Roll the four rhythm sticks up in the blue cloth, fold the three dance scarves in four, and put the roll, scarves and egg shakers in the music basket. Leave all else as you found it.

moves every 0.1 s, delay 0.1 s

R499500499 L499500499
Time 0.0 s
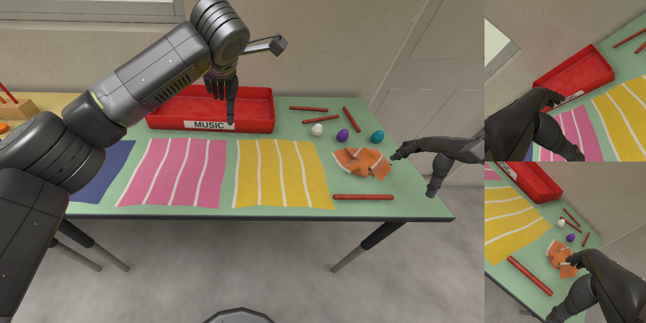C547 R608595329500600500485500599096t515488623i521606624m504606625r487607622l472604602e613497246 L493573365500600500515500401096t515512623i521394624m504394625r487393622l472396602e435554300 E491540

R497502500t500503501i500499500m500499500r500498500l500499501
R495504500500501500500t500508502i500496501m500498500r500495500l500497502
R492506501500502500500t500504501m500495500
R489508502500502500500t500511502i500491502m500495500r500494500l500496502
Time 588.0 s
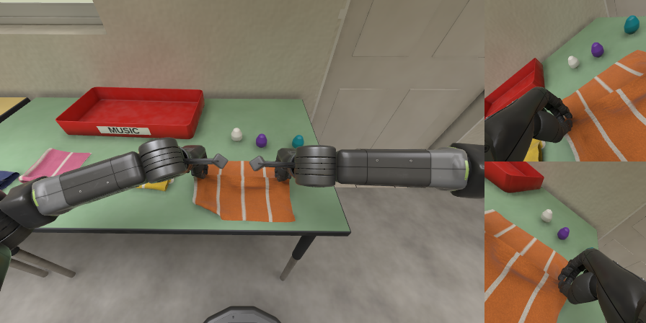C547 R528615340495600508503492600000t516543622i522556625m504554624r488550622l473552609e607558293 L472615343505600507496508400000t516457623i521444625m504447623r487450622l472449609e394581286 E500540

R499488507 L501488505i499509497
R499491507 L501491504
R499494504 L501494503
hold
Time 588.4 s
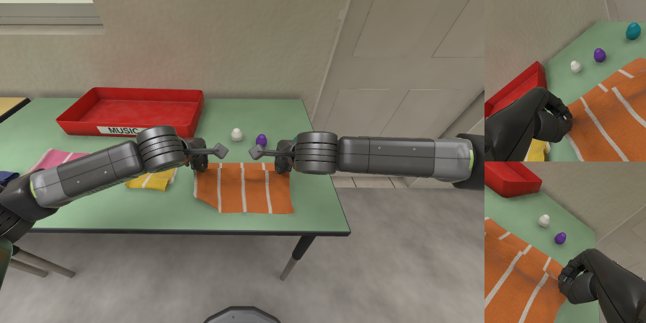C547 R528610343495600507503493600000t516543622i522556625m504554624r488550622l473552609e606555293 L472610345505600507496508400000t516458623i521444626m504447623r487450622l472449609e396578288 E500540

hold
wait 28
R500496502501500500500 L500497502501500500500
R500492506502500500500 L500492505502500500500
R500488509503500500500 L500487508503500500500
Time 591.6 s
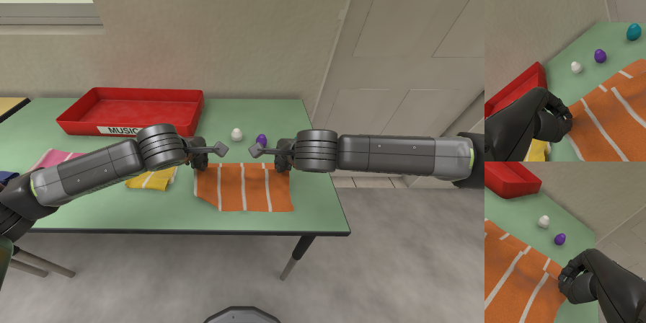C547 R528610343495600508503492600000t516543622i522556625m504554624r488550622l473552609e606555294 L472610345505600508496508400000t516457623i521444626m504447623r487450622l472449609e396578289 E500540

R500486511504500500500 L500486509504500500500
R500484513505500500500 L500484511505500500500e501491504
R500483514505500500500 L501483513505500499500
R500482515505500500500e498490501 L500483514505500499500
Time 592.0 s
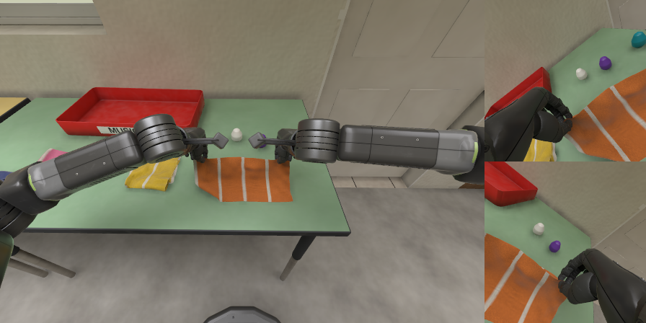C547 R528604348495599513503487599000t516543622i522556625m504554624r488550622l473552609e606553294 L472604349505599513496513401000t516457623i521444626m504447623r487450622l472449609e396576290 E500540

R500483515505500500500 L500484515505500499500
R500484515506500499500 L500484515506500500500
R500485516506500499500 L501484516506500500500
R500485516506500500500 L500484516506500500500
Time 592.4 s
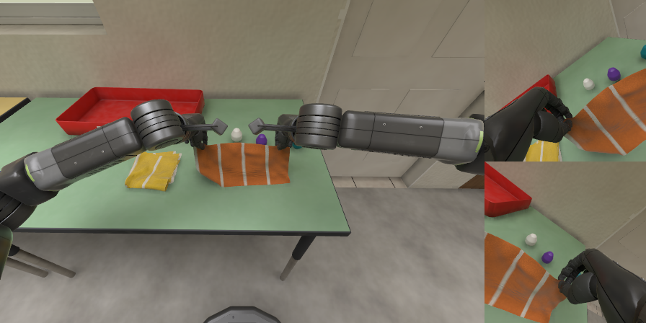C547 R528597355495598520502480598000t516543622i522556625m504554624r488550622l473552609e605550294 L473597356506598520496520402000t516457623i521444626m504447623r487450622l472449609e397573291 E500540

R500485517506500500500 L500485517505500500500
R500486516505500500500 L500487516505500500500
R500488514504500500500 L500489514505500500500
R500491511504500500500 L500491511505500499500
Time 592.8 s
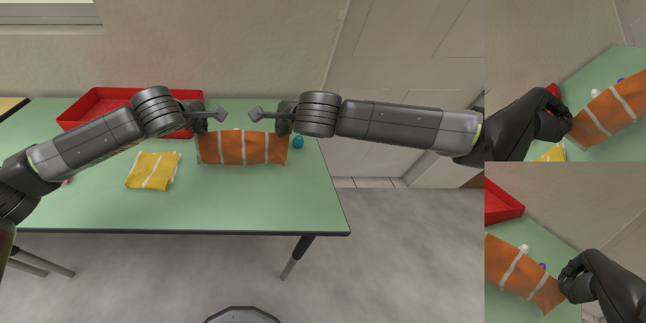C547 R528591363496596528502472596000t516543622i522556625m504554624r488550622l473552609e603548295 L473591364506596527496527404000t516457623i521444626m504447623r487450622l472449609e399571293 E500540

R500493508504500500500 L500493508
R500496504 L500496505502500500500
hold
hold
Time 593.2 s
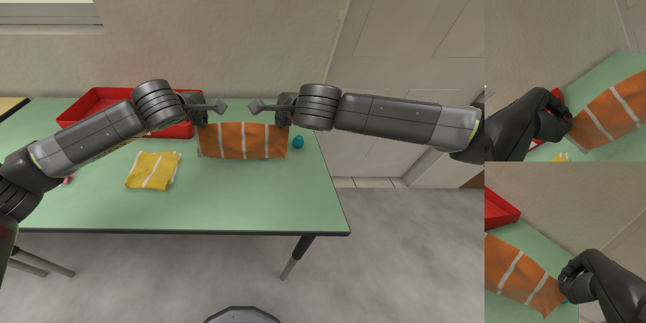C547 R528588366496595531502469595000t516543622i522556625m504554624r488550622l473552609e603548296 L473588367507595531496531405000t516457623i521444626m504447623r487450622l472449609e400571294 E500540

hold
hold
hold
hold
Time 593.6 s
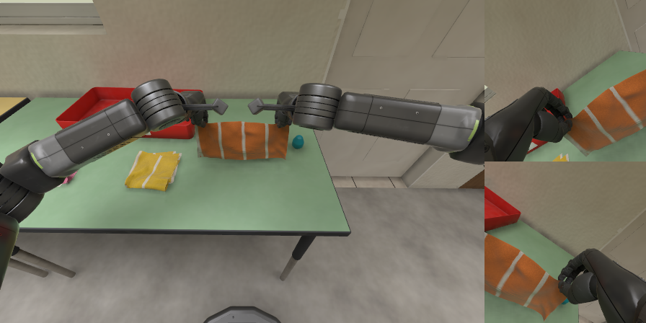C547 R528588366496595531502469595000t516543622i522556625m504554624r488550622l473552609e603548296 L473588367507595531496531405000t516457623i521444626m504447623r487450622l472449609e400571294 E500540

hold
R500500498
hold
hold
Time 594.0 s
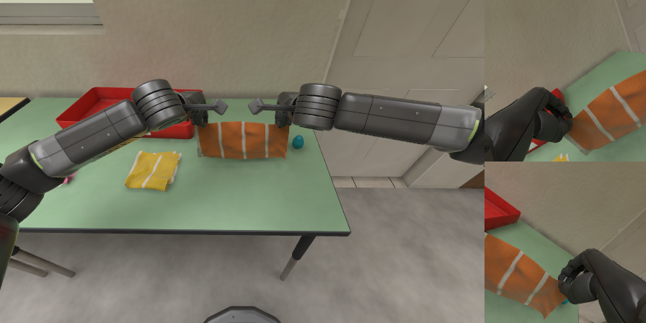C547 R528588366496595531502469595000t516543622i522556625m504554624r488550622l473552609e603548295 L473588367507595531496531405000t516457623i521444626m504447623r487450622l472449609e400571294 E500540

hold
hold
R500499505 L500499505
R500499511e497497502 L500498510
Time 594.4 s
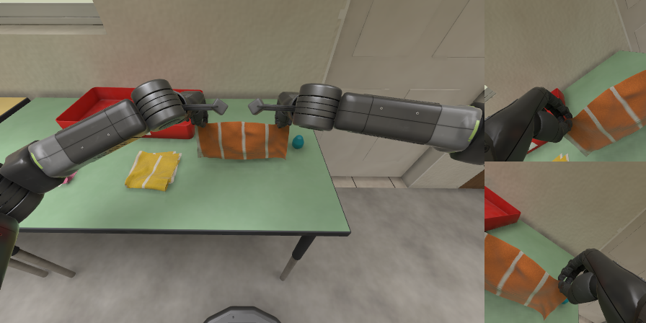C547 R528588366496595531502469595000t516543622i522556625m504554624r488550622l473552609e603548295 L473588367507595531496531405000t516457623i521444626m504447623r487450622l472449609e400571294 E500540

R500503509 L500501508
R500508501501499500500 L500507501501499500500e500500500
R500515492502499500500 L500515493502499500500
R500520487503500500500 L500520487503500500500
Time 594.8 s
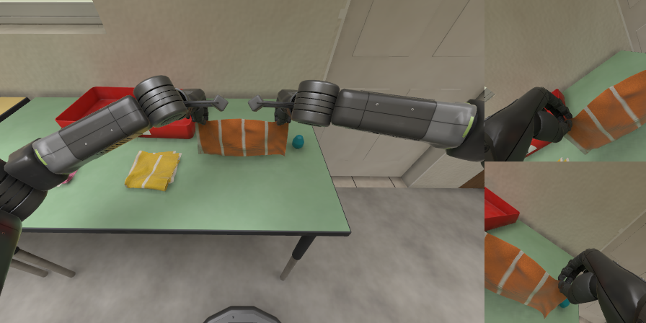C547 R528589369496595532502468595000t516543622i522556625m504554624r488550622l473552609e602548296 L473589370506595531497532405000t516457623i521444626m504447624r487450622l472449609e401571294 E500540

R500521485 L500522484
R500520484 L500520483
R500517482 L500517482
R500517481e505506497 L500517481
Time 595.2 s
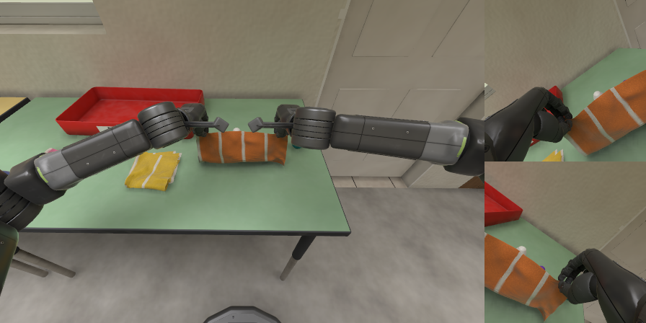C547 R528597364495594534502466594000t516543622i522556625m504554624r488550622l473552609e604553295 L473596365506594534497534406000t516457623i521444626m504447624r487450622l472449609e398575291 E500540

R500516481e505505497 L500517481
R500517481e503507498 L500517481
R500517482 L500517482
R500517482 L500516482
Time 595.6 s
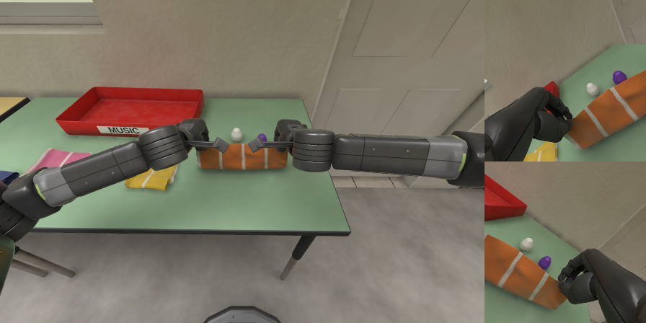C547 R528603356495594534502466594000t516543622i522556625m504554624r488550622l473552609e605556294 L473603358506594534497534406000t516457623i521444626m504447624r487450622l472449609e396579288 E500540

R500517482 L500517482
R500516482 L500517482e495506492
R500517481 L500517481e495506492
R500516481 L500516481e495507492
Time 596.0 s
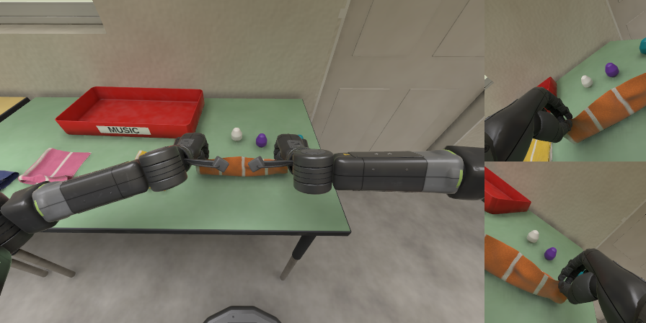C547 R528611349495594534502466594000t516543622i522556625m504554624r488550622l473552609e607561293 L473611350506594534497534406000t516457623i521444626m504447624r487450622l472449609e393583284 E500540

R500517481 L500517481e496509492
R500515482 L500515482e496508493
R499516481499500500500 L500515481499500500500
R500516480 L500515480
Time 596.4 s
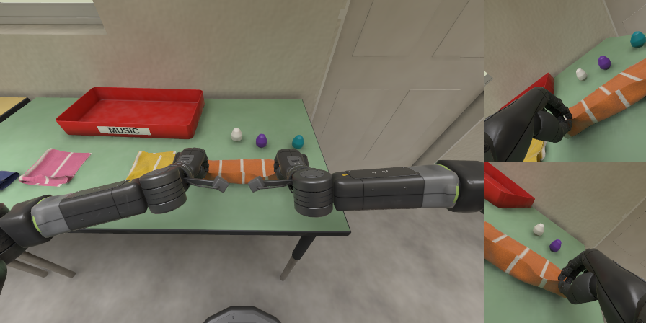C547 R528616342495594534502466594000t516543622i522556625m504554624r488550622l473552609e607564292 L473616343506594534497534406000t516457623i521444626m504447624r487450622l472449609e392586282 E500540

R499515480499500500500 L500515480499500500500
R500514480499500500500e499506499 L499514481499500500500
R500512481498500500500 L500513481498500500500
R500510483 L500510483
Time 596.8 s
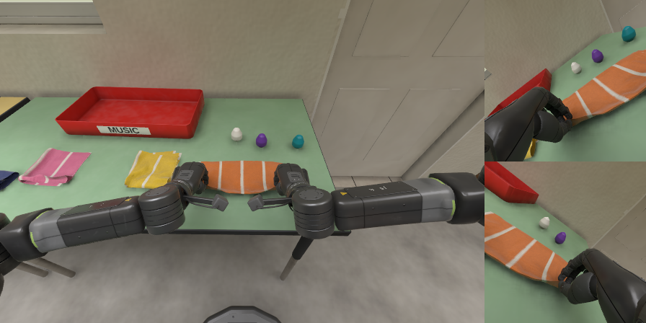C547 R528622334495594533502467595000t516543622i522556625m504554624r488550622l473552609e607568292 L472622336506594533497533406000t516457623i521444626m504447624r487450622l472449609e391589279 E500540

R500509485498500500500 L500508485
R500506489 L500506489499500500500
R500503494 L500503493
hold
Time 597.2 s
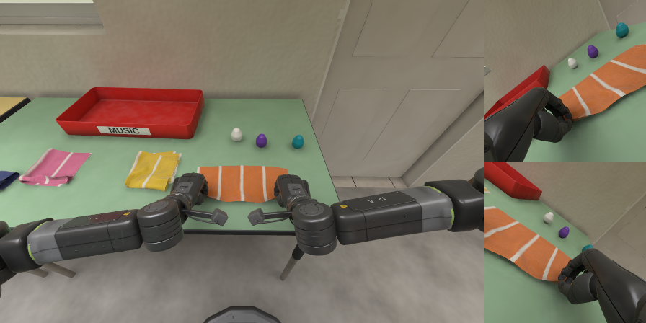C547 R528625328495595531502469595000t516543622i522556625m504554624r488550622l473552609e607570291 L472625330507595531497531405000t516457623i521444626m504447624r487450622l472449609e390591276 E500540

hold
L500501500
hold
hold
hold
R500500500
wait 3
Rt501507498i499493498r500501500l500501500 Lt500493497i499508497m500501500l500499500
Rt500502499i499496498m500501500r500503500l500503500 Lt500498499i500505498m500499501r500497500l500496500
R500500500t499494502i499502500m500505501r500508500l500505500 L500500500t499506501i500498499m500495501r500492500l500491500
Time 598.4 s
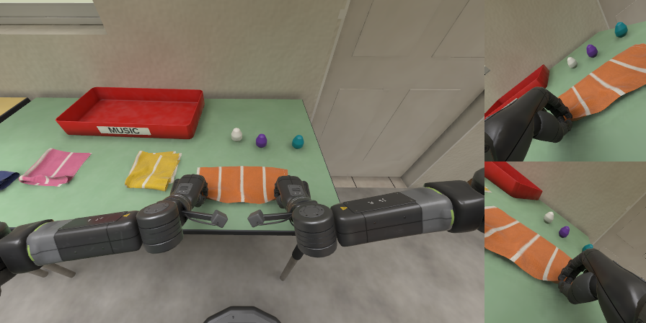C547 R528626328495595531502469595000t516543622i522556626m504554624r488550622l473552609e607571291 L472626329507595531497531405000t516457623i521444626m504447624r487450622l472449609e390592276 E500540

R500499500t499491502i500503500r500508500l500505500 L500499499t499508502i500497500m500494501l500493500
R500498500t500488502i500506500m500507501r500509500l500506500 L500498499t500511502i500493500m500493501r500491500l500492500
R500498499i500506500r500506500l500506500 L500497499m500494500r500493500l500493500
R500497498m500504500r500505500l500507500 L500497498t500506500i500495500m500495500r500494500l500493500
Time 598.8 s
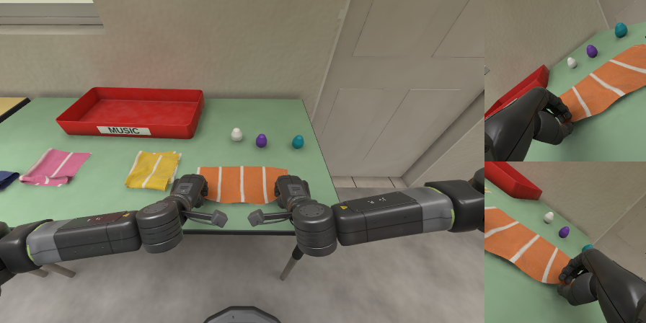C547 R528625328495595531502469595008t515535624i521559625m504559625r488559622l473558609e607570291 L473625329507595531497531405008t515464624i521441625m504441625r487442622l472440609e390591276 E500540

R500496496t500496500i500504500m500504500r500505500l500507500 L500496497t500504500i500496500m500495500r500495500l500495500
R500495496t500496500i500504500m500504500r500504500l500507500 L500495496t500504500i500496500r500496500l500496500
R500495496t500495500i500505500m500505500r500505500l500506500 L500494496t500504500i500496500m500496500r500495500l500496500
R500493497 L500493497t500505500i500496500m500496500r500495500l500496500
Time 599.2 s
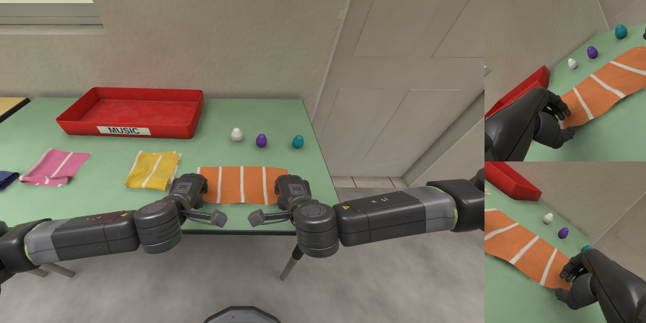C547 R528623327495595531502469595020t515529625i521564625m504564625r488565622l473566609e607570291 L472623328507595531497531405021t515471624i521435625m504435625r487435622l472433609e390591277 E500540

R500490498t500496500i500504500m500504500r500504500l500504500 L500491499i500496500m500496500l500496500e500493505
R500488499t500496500i500504500m500504500r500504500l500504500 L500488500t500504500i500496500m500496500r500496500l500496500
R500486500e500489502 L500486499
R500487500t500497500i500503500m500503500r500503500l500503500 L500486499t500503500i500498500m500497500l500497500
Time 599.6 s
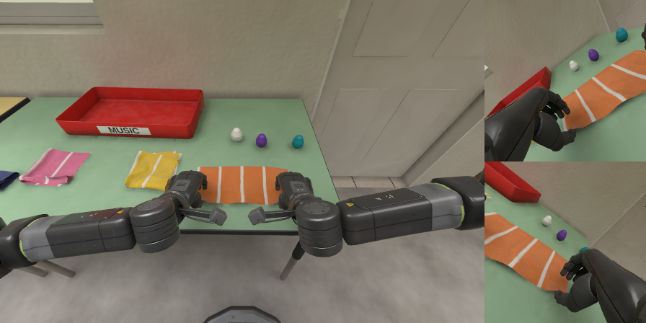C547 R528619326495595531502469595031t515524624i521570625m504570625r488571622l473573609e608567291 L472619328507595531497531405031t515476624i521430625m504430625r487429622l472427609e390588278 E500540

R500488500 L500488500r500499500
R500492499i500501500r500501500 L500492500i500499500l500499500
hold
hold
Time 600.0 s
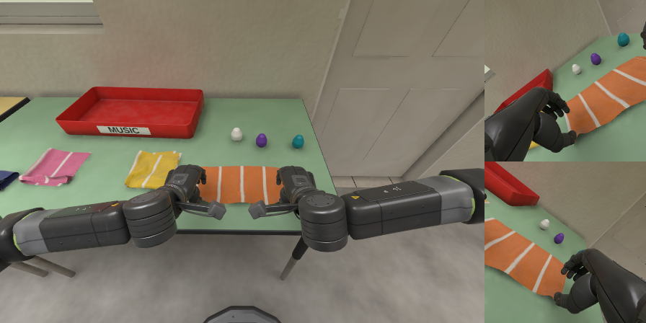C547 R528614327495595531502469595035t515522624i521572625m504572625r487573622l473575609e608564292 L472614328507595531497531405035t515478624i521429625m504428625r487428622l472425609e390587279 E500540

hold
R499499501499496500500 L501500504499503501500
R499498501497492499500t500499500m500501500 L501499509497507501500t500501500i500499500r500499500l500499500
R500497502496488499500 L502497513496511501500
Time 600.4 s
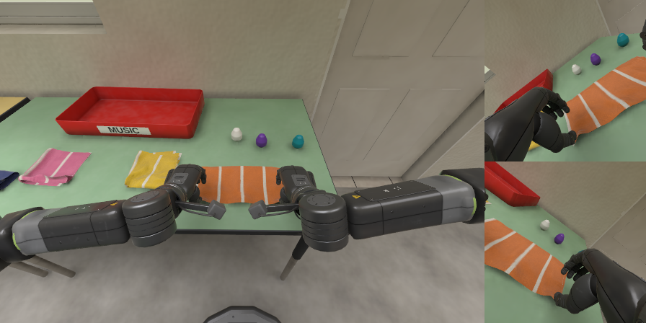C547 R527614327494595530499470595035t515522624i521572625m504572625r487573622l473575609e610563290 L473614329507595529494530405035t515478624i521428625m504428625r487428622l472425609e389585279 E500540

R499498502495486499500i500501500r500501500l500501500 L502497515495513501500m500499500r500499500
R499498502495484499500t500499500e515486487 L503497517495515501500
R498497503495483499500t500499500m500501500 L504497518494516502500t500501500i500499500m500499500r500499500l500499500
R497498503494482499500i500501500r500501500l500501500 L505498518494516502500
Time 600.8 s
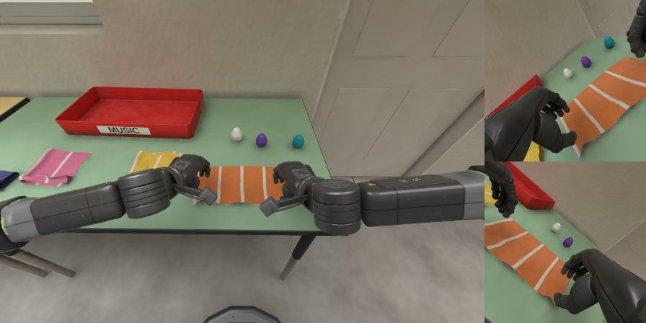C547 R527613327492597523482476595037t515521624i521573625m504573625r487573622l473575609e614560287 L473613334509597522478524405037t515479624i521427625m504427625r487427622l472425609e387581279 E500540

R496499502494482499500t500499500r500501500l500501500 L506498517494516501500t500501500m500499500r500499500
R496499502494482499500 L506499517495517501500e502487507
R495499503495482498500 L507499516496517501500e504487509
R494500503497481498500 L508500516497518502500
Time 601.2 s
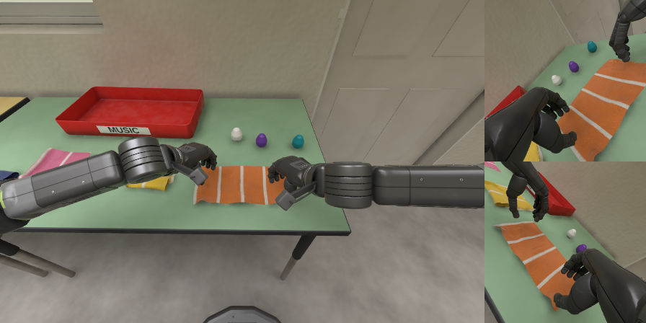C547 R525612328489599512458485589039t515520624i521574625m504574625r487574622l472576609e617555283 L476612341510599511456515411039t515480624i521426625m504426625r487426622l472424609e388576282 E500540

R493501502498481498500t500499500i500501500m500501500r500501500l500501500 L508501516498518502500t500501500i500499500r500499500l500499500
R493501502498482498500e496487503 L509501516498518502500
R492501501498482498500e492485506 L511501515498518502500
R490501502498481498500 L512501515499519502500
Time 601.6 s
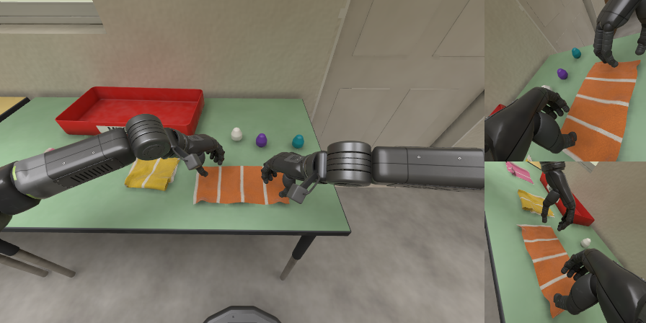C547 R523613329490599505436490576040t515519624i521574625m504575625r487575622l472577609e617550284 L479613347510599505435510424040t514480624i521426625m504426625r487425622l472423609e391572286 E500540

R490503501498481498500 L513503513498519502500m500499500
R489503502498481498500 L513502512498519502500
R488503501498482498500 L514502509499518502500
R486503500498482498500 L515503505499518501500
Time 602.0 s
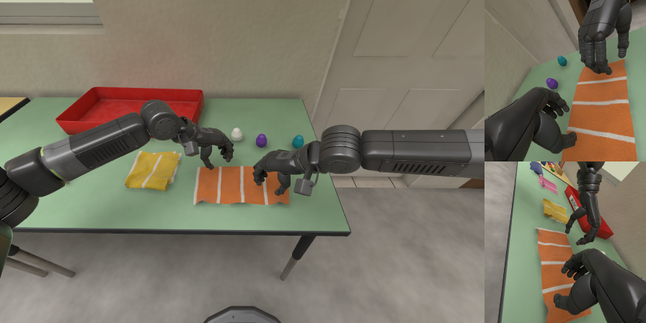C547 R518614330493600499416494554040t514519624i521575625m504575625r487575622l472577609e611545289 L485613353507600499416505447040t514481624i521425625m504425625r487425622l472423609e401572294 E500540

R484503500499481499500 L517504502499519501500
R480506500499481499500 L520506500499519501500
R476508500500481499500e477511518 L523508499500519501500
R473511499500481499500e474513519 L525510499500519501500
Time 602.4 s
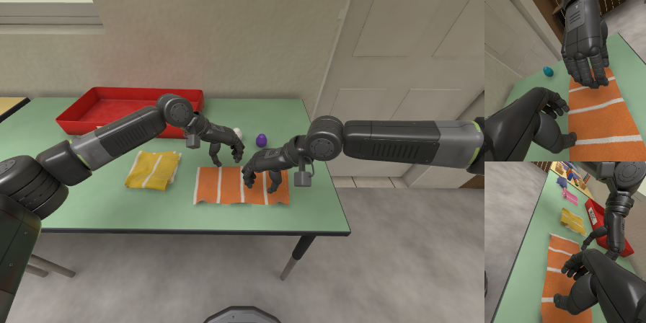C547 R512615330495600496406497534040t514519624i521575625m504575625r487575622l472577609e606548293 L491615355505600496406503467040t514481624i521425625m504425625r487425622l472423609e409573298 E500540

R475512499500481499500e474516517 L524512499501519501500
R480513499500482500500e478519513 L518513499501517501500
R487513499500485500500 L512513499500515501500
R494515498500491500500 L505515499500509500500
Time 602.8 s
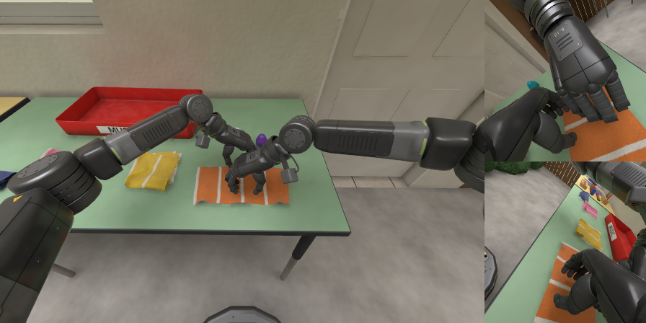C547 R502620330498600495400498506041t514519624i521575625m504575625r487575622l472577609e594556301 L500620354502600495400502495041t514481624i521425625m504425625r487425622l472423609e423576303 E500540

R498514499 L502515499
R501512499 L499512499
R500509500 L500508499
R500506500 L500506499
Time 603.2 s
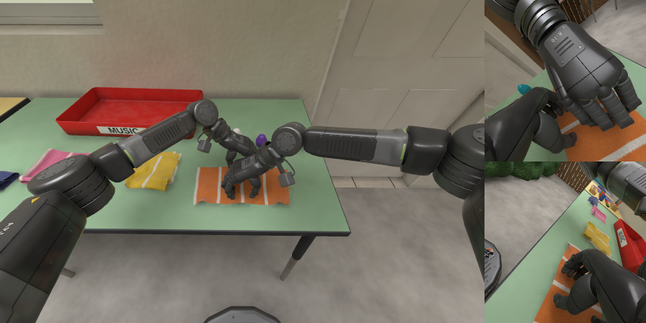C547 R501625330498600495400498501041t514519624i521575625m504575625r487575622l472577609e593559301 L501625354502600495400502500041t514481624i521425625m504425625r487425622l472423609e425579303 E500540

R500504499 L500504499
hold
hold
hold
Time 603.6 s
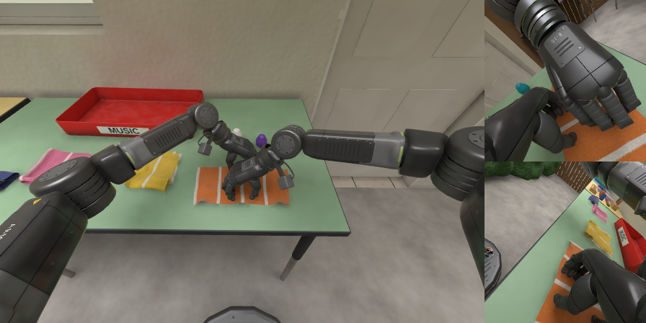C547 R501626330498600495400498501041t514519624i521575625m504575625r487575622l472577609e593560301 L501626354502600495400502500041t514481624i521425625m504425625r487425622l472423609e425579303 E500540

hold
R500502499 L500502499
R500503499 L500504499
R500505499 L500505499
R500504500 L500505499t501501500
R500505499
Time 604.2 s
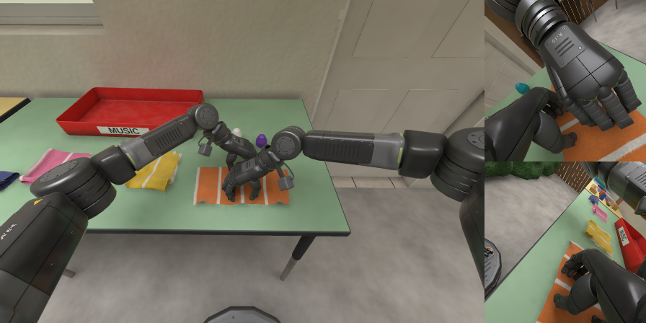C547 R501627330498600495400498501040t515519624i521575625m504575625r487575622l472577609e593560301 L501627355502600495400502500041t514481624i521425625m504425625r487425622l472423609e425580303 E500540

R500505499t500499500
Rt500499500
R500505499500499500500
hold
Lt501500501m501500501
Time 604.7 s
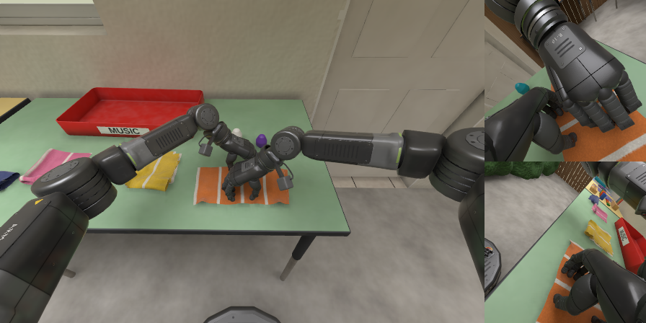C547 R501627330498600495400498501041t515519624i521575625m504574625r487575622l472577609e593561302 L502627355502600495400502500041t514481624i521425625m504425625r487425622l472423609e425580303 E500540

Rm500501500
hold
Rm500502501 L499506499m500499500
Rt500502500i500499500m500500501r500496500l500496500 Lt501497500i500501500m500501500r500505500l500504500
R501504499t500506500i500497500m500499500r500494500l500495500 L499505499t501493499i500503500m500502500r500506500l500506500
Rl500495500
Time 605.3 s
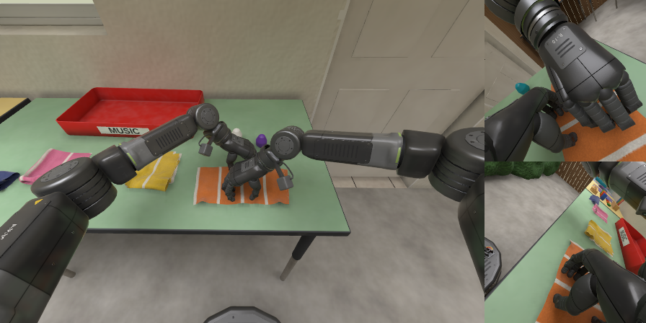C547 R501627331498600495400498500041t515519624i521574625m504574625r487574622l472575609e593561302 L502627355502600496400502500040t515481625i521426625m505426625r487427622l472425609e425579304 E500540

R501504499500500501500i500497500m500498500l500497500 Li500503500m500502500r500503500l500504500
Rt500505499i500497499m500498500r500498500l500497500 Lt500496500i500502500m500503500r500503500
Rm500497500r500498500 Lt500497500i500502500l500502500
Rt500504500i500498500r500497500l500498500 L499504499500500499500t500497500i500502500l501502500
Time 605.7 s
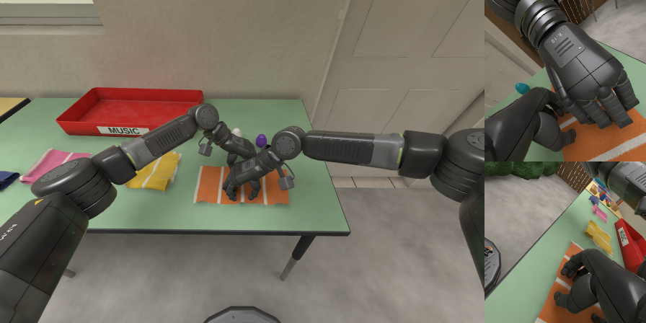C547 R501627330498600495400498500031t516525624i521570625m504572625r487568622l472570609e593561301 L502627355502600495400502500031t515475624i521430625m505429625r487433622l472430609e425580303 E500540

R500504499499500501500r500498500 L499505499t500496500i500502500m499502500r500502500l501503500
Rt500502500i500499500m500499500l500499500 Li500502500m499502500
R500504498500500501500t500503500i500498500m500498500r500498500l500498500 Li500502500m500503500r500502500l500502500
R500505498i500498500l500497500 L500505499499500499500t500497500i500502500m500503500r500503500l500502500
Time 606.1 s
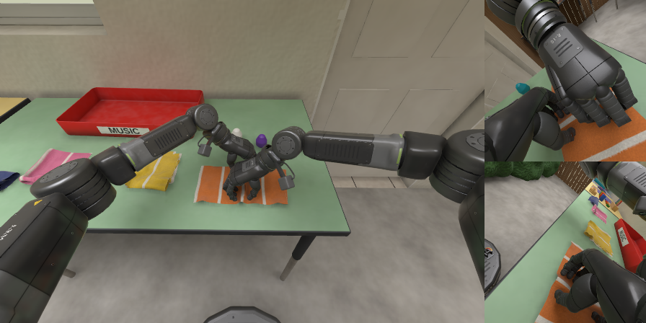C547 R501627331497600495400497500028t516526624i521569625m504571625r487567622l472569609e593561301 L501627355503600496400503500026t516472624i521432625m504431625r487434622l473433609e425580303 E500540

R500505498500500501500m500498500 Lt500497499i500502499l500502500
Rt500503500i500498500m500498500r500498500 Lt500496499i500502499m500502499l500502500
R500504499m500498500l500498500 Li500502500m500502500r500502500l500502500
Ri500498500r500498500 L500504499500500499500
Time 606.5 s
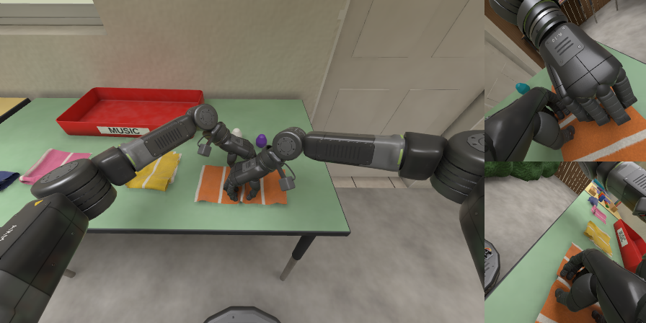C547 R501627330496600495400496500023t516529624i521566625m504568625r487564622l472566609e594561301 L501627355504600495400504500020t516469623i521434624m504434624r487437622l473435609e425580303 E500540

Rt500502500i500498500m500498500
R500504498500500501500t500502500r500498500l500498500 Li500501500
Ri500498500m500498500 Lt500499500m500501500r500501500l500501500
Rt500502500m500498500r500498500 L499504499i500501500
